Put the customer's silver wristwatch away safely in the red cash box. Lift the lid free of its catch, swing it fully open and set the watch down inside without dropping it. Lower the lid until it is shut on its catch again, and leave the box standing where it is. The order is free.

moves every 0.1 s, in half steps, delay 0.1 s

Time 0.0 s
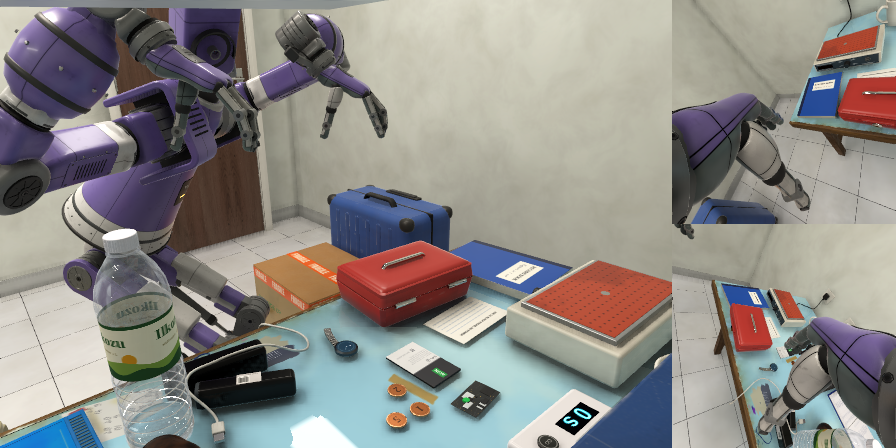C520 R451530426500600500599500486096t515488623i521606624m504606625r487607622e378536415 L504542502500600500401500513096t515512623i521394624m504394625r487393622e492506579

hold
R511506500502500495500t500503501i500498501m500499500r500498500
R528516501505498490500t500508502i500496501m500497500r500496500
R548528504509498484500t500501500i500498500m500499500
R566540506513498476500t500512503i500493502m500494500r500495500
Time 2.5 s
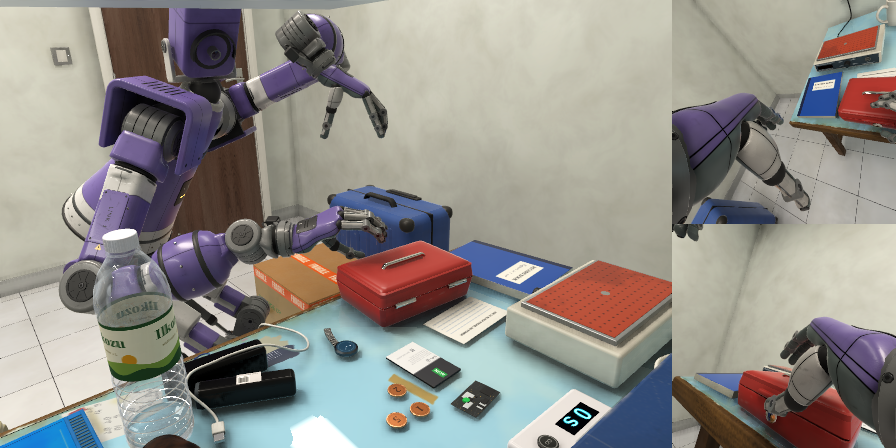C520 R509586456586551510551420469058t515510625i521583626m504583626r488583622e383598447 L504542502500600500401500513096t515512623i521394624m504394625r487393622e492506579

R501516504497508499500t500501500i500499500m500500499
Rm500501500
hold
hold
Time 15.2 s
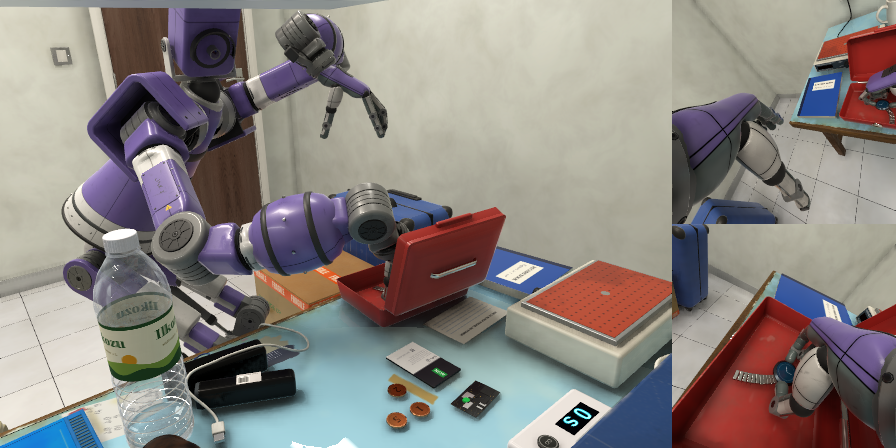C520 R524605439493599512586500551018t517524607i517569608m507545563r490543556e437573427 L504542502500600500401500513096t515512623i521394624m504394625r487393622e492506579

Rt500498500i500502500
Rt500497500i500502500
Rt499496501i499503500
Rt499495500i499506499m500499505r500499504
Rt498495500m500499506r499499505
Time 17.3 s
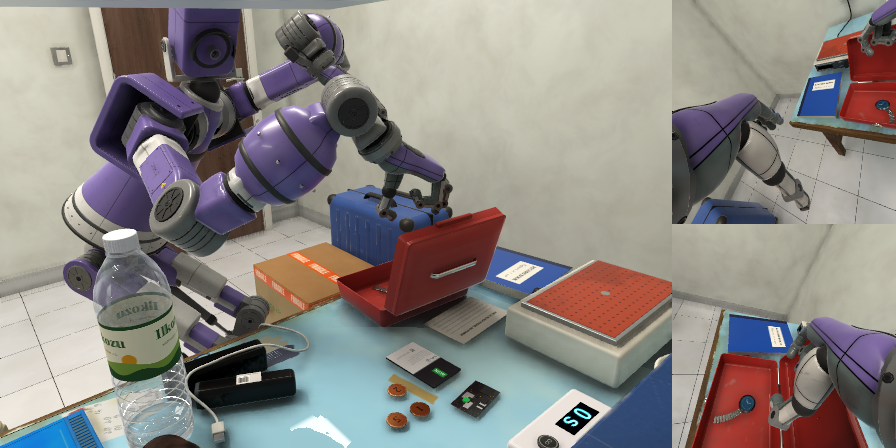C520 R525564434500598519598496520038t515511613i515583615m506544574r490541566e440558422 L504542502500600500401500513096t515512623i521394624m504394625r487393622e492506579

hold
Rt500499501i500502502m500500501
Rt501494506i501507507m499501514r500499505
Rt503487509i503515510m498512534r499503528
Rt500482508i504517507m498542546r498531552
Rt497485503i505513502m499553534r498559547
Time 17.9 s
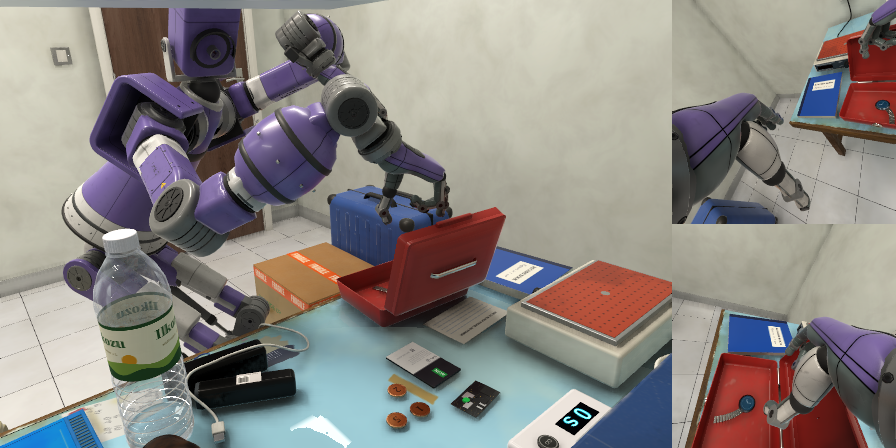C520 R525565434500598519598496520057t517501622i517597624m505549601r489539586e440558422 L504542502500600500401500513096t515512623i521394624m504394625r487393622e492506579

Rt499491500m500544515r499556524
Rt500496499m500526502r499535503
Rm500512500r500516498
Rt500501500i500499500m500501499r500505499
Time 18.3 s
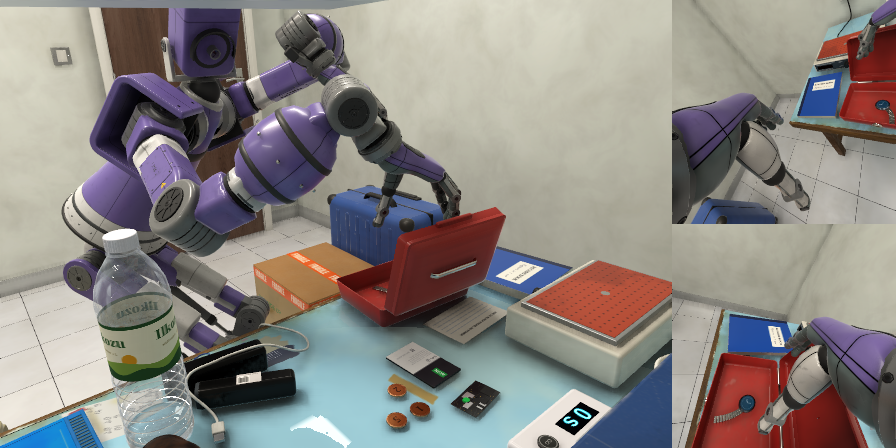C520 R525565434500598519598496520096t515488623i521605624m504604626r487603622e440558422 L504542502500600500401500513096t515512623i521394624m504394625r487393622e492506579

R501490497502508499500m500500499r500499499
R502476493504522501500t500513503i500492502m500494500r500494500
R500464487504530499500t500506501i501500500m500497500r500498500
R501464485506534498500i500501499m500496500r500497500
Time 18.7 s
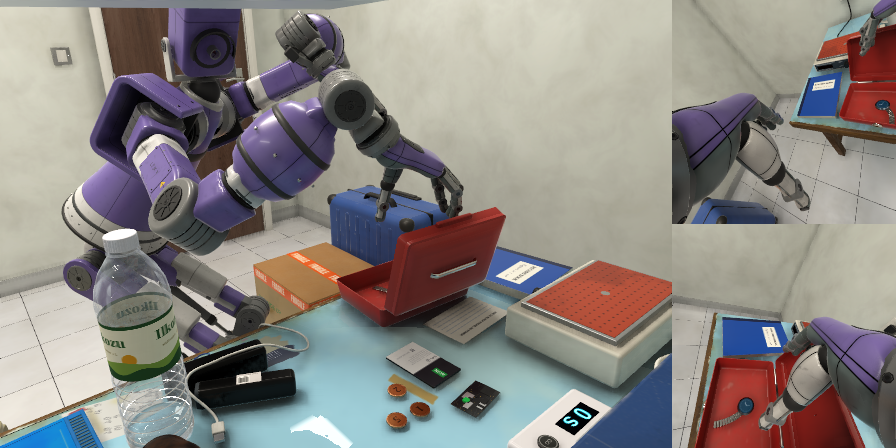C520 R526561433502598521599496510089t515495625i521596627m504601625r488601621e440558421 L504542502500600500401500513096t515512623i521394624m504394625r487393622e492506579

R503468484506534498500t500501499m500496500r500496500
R506472481506534500500t500502500i500502499m500496501r500495500
R509478478506534498500t500504500i500497498m500495500r500495500
R512482474506534498500t500507501i500504499m500498500r500498500
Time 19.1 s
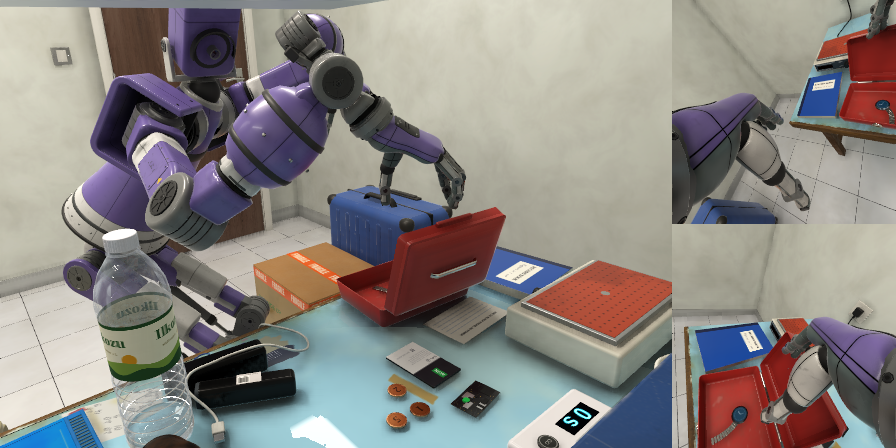C520 R527555429509597523599495485083t515498624i521595627m504596625r488596621e440555421 L504542502500600500401500513096t515512623i521394624m504394625r487393622e492506579

R513488472506534498500t500517501i500498500m500495500r500498500
R515494471506534498500t500503500i500502499r500495500
R518498468506534498500t500500499i500494499m500495500
R522500467504534499500t500498499i500494499m500495500r500495500
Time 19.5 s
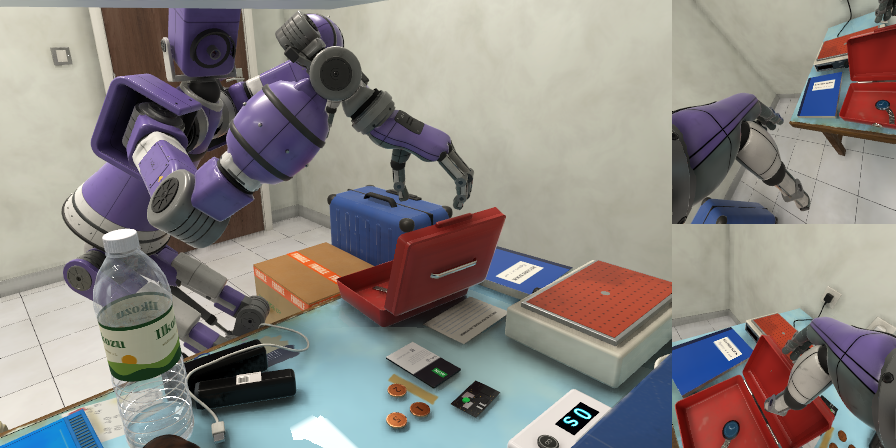C520 R530553423516596525592495461070t515508625i521595626m504591625r488592621e440554421 L504542502500600500401500513096t515512623i521394624m504394625r487393622e492506579

R522502467504532499500t500502499i500491499m500495500r500495500
R521502465506534498500t500504500i500497500m500495500r500495500
R517506466506532498500t500504500i500496500m500495500r500495500e507494502
R516516473504528499500t500505500i500495500m500495500r500495500
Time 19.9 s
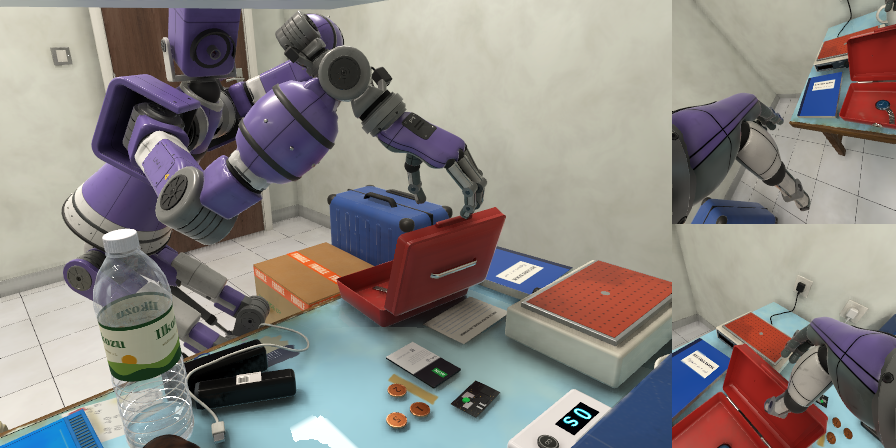C520 R534553416523594524580496440062t515509624i521587626m504585625r488585621e443554422 L504542502500600500401500513096t515512623i521394624m504394625r487393622e492506579

R509530484502520499500i500496500m500495500r500495500
R501546497502510499500t500504500i500496500r500496500
R491552510499502498500t500504500i500495500m500497500r500497500
R486544520496500495500t500502500i500499500m500499500
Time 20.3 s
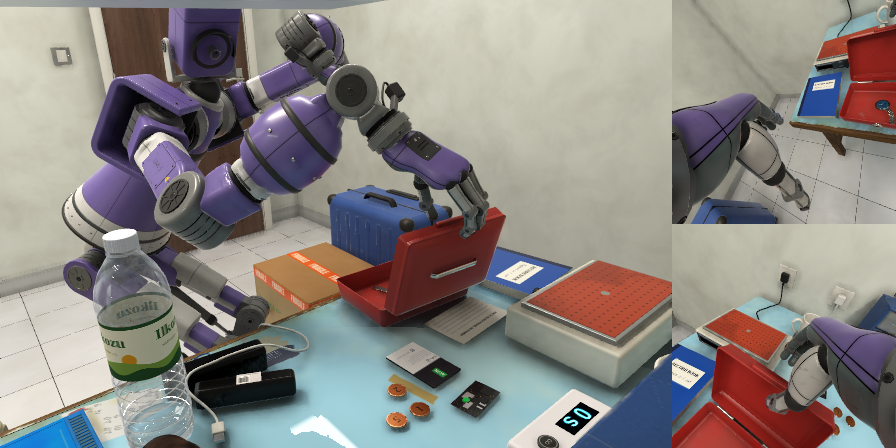C520 R536560413526594523572497431052t515514624i521582626m504579625r488580621e442555422 L504542502500600500401500513096t515512623i521394624m504394625r487393622e492506579

R479524531493496488500t500509499i500495499m500496499
R473504542490492478500t500499500i500499500m500499500
R467494550485490471500t500505500i500494500m500498500r500495500
R465494551485488469500t500497500i501497500m500501500r499500500
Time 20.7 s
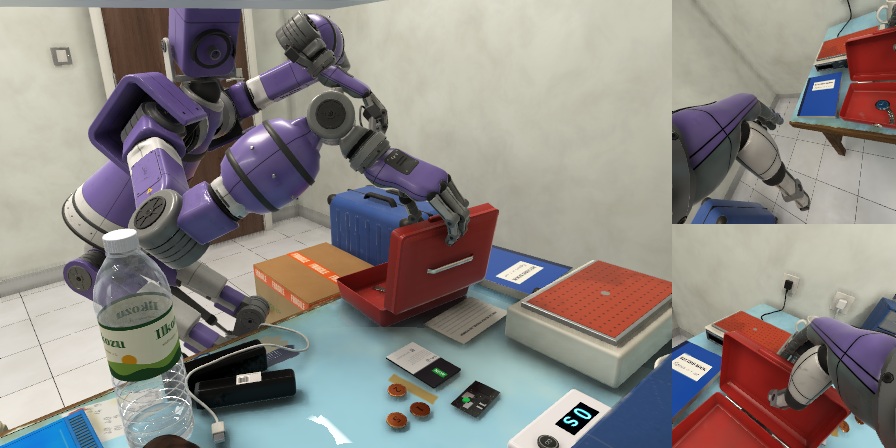C520 R532564420536592518573484434046t515518624i520580625m504577625r488579621e433561419 L504542502500600500401500513096t515512623i521394624m504394625r487393622e492506579

R470498545485488469500t500498500m500501500r500501500
R475500537485488469500
R476500534485488469500e435506492
R475502537485488471500
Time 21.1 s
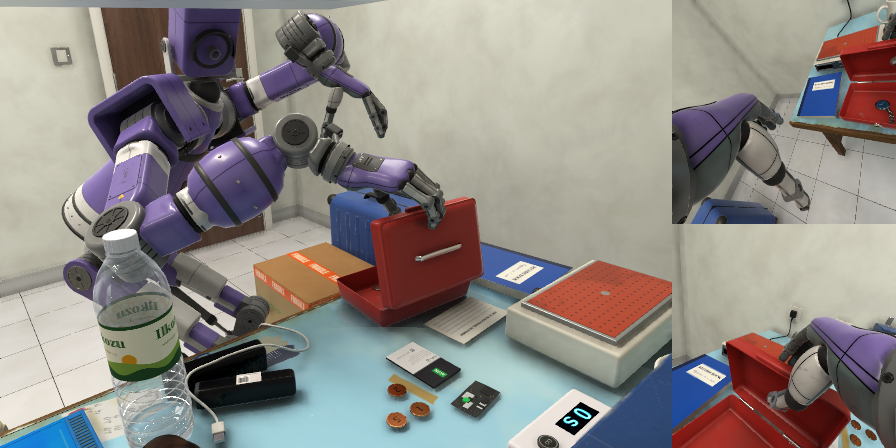C520 R526563429557582510571457445046t515516624i521577625m504578625r488578621e415565416 L504542502500600500401500513096t515512623i521394624m504394625r487393622e492506579

R471510544485488471500
R466516553485490471500i500501500
R464526553485490469500
R465534549485490469500
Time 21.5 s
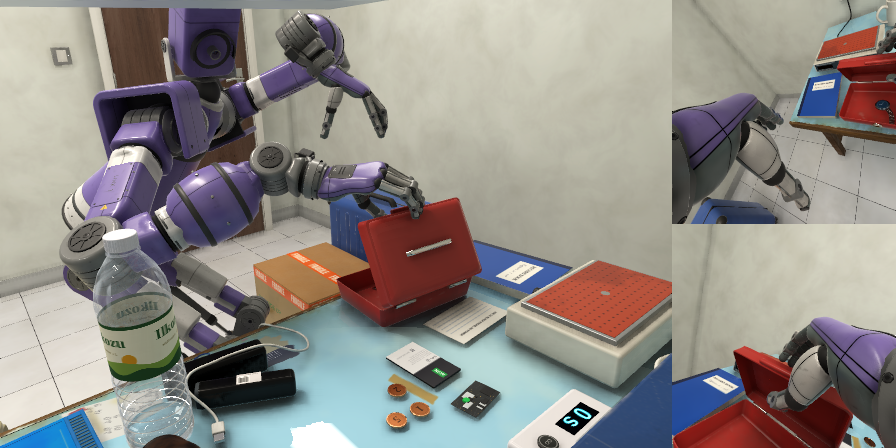C520 R520564438571571507565439454047t515516624i521578625m504578625r488578621e406570418 L504542502500600500401500513096t515512623i521394624m504394625r487393622e492506579

R467544544486490473500
R471550538487492477500
R477556532492494484500
R484556525497496491500t500502500
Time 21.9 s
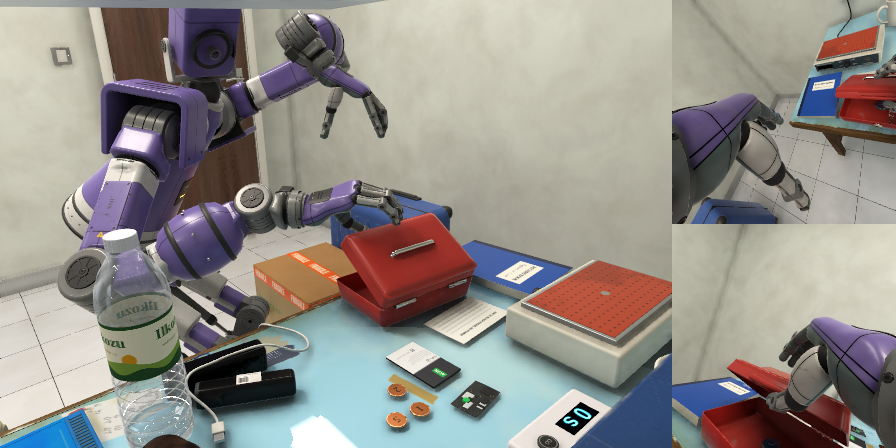C520 R514573447582557505555424465049t515514624i521578625m504578625r488578621e394587431 L504542502500600500401500513096t515512623i521394624m504394625r487393622e492506579

R489552517499498496500
R493548511t500503500
R496536508t500504500
R496524508
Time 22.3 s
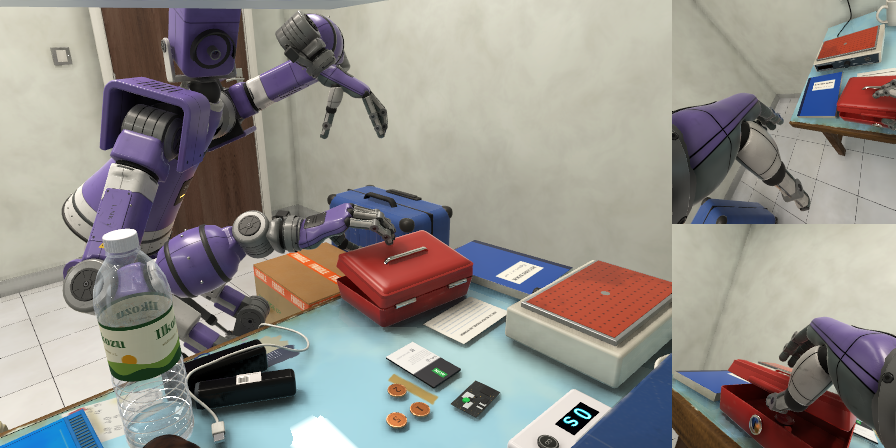C520 R512583450584555506553422467050t515514624i521578625m504578625r488578621e388596442 L504542502500600500401500513096t515512623i521394624m504394625r487393622e492506579

R496516508t500505500
R495510508
R493508509
R493506511
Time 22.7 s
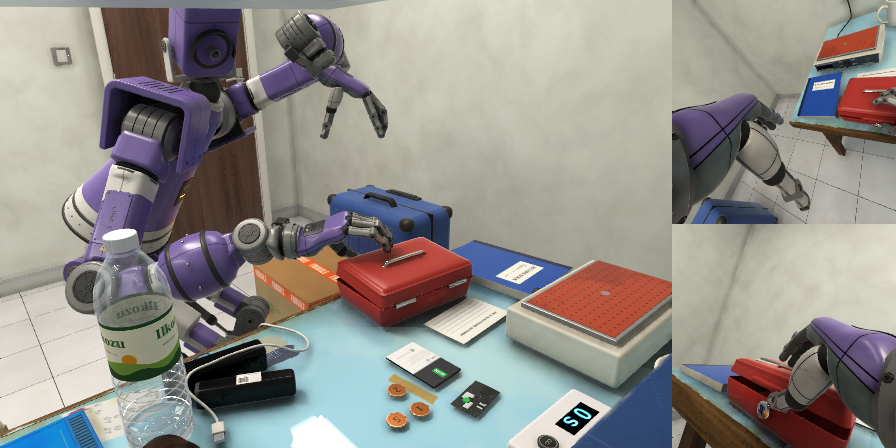C520 R511587452584555506553422467048t514516625i521578625m504578625r488578621e387598446 L504542502500600500401500513096t515512623i521394624m504394625r487393622e492506579

R495512508
R498522505t501500500
R499522503t500498500
R499512503
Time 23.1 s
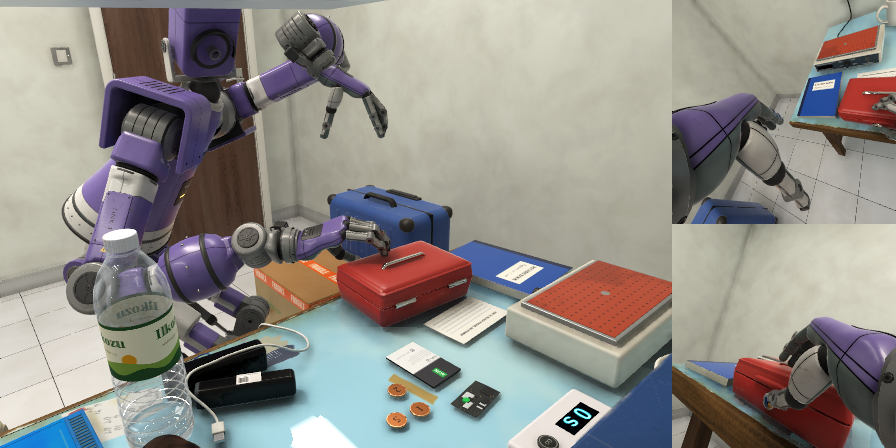C520 R510590454583555506553422467046t515517624i521578625m504578625r488579621e385600450 L504542502500600500401500513096t515512623i521394624m504394625r487393622e492506579

hold
R500502500t500499500
Rr500498500
hold
R498498501t500499500m500501500
R490484508500496500500
R481464513500492500500t500497500i500503500m500503500r499501500e486472462
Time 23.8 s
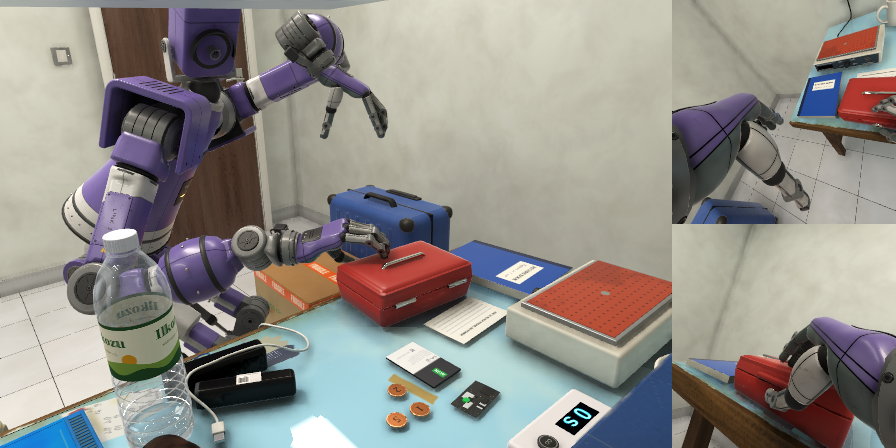C520 R510591454583555506553422467047t515516624i521578625m504578625r488580622e384600450 L504542502500600500401500513096t515512623i521394624m504394625r487393622e492506579

R474440511500484500500t500497500e485444429
R476424509500476500500t500497500m500503500r500504500e486418407
R475422507500472500500t500497500i500503500m500503500r500504500e486404409
R477426506500474500500t500497500e488406426
